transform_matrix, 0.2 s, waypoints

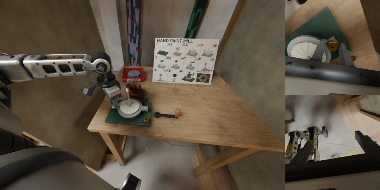R 269 -380 155, 0 0 -100, 0 -100 0, 110. L 349 300 63, 0 0 -100, 44 90 0, 35. Base. Head 25 42. Camera 116 35 413, 67 31 -67, 42 -91 0
right matrix: 1.000 0.000 0.000 0.269 0.000 -1.000 0.000 -0.380 0.000 0.000 -1.000 0.155; gripper: 0.110
left matrix: -0.896 0.444 0.004 0.349 0.444 0.896 -0.001 0.300 -0.004 0.001 -1.000 0.063; gripper: 0.035
base: 0.000 0.000 0.000
head: 0.435 0.736

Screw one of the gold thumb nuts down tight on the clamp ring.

left matrix: -0.922 0.388 0.004 0.349 0.388 0.922 -0.001 0.300 -0.004 0.000 -1.000 0.063
head: 0.434 0.736
